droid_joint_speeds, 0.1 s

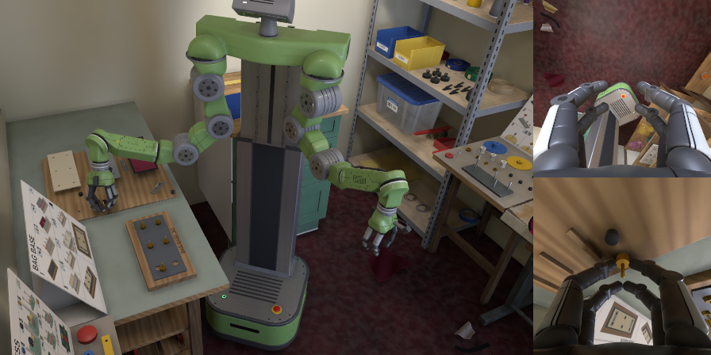R joints 64 -13 50 70 155 126 -25, 336 -537 851, 34 6 -94, -18 98 0, 15, tips 18 -14 147, 18 17 146, -18 8 144, -18 -7 144. L joints 48 -28 82 63 111 159 -149, 326 471 945, 0 0 -100, 85 -52 0, 40, tips 18 28 147, 18 -28 146, -18 -28 146, -18 28 146. Torso joints 723. Base. Camera 1493 362 2031, -78 -18 -60, -26 97 4

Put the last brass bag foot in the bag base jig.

[0.00, 0.00, 0.00, 0.00, 0.00, 0.00, 0.00, 1.00, 0.000, 0.000, 0.000, 0.000, 0.000, 0.000, 0.000, -0.014, -0.001, 0.000, 0.010, -0.005, 0.00, 0.00, 0.00, 0.00, 0.00, 0.00, 0.00, 0.68, 0.000, 0.000, 0.000, 0.000, 0.000, 0.000, 0.000, 0.000, 0.000, 0.000, 0.000, 0.000, 0.000, 0.000, 0.000, 0.00]
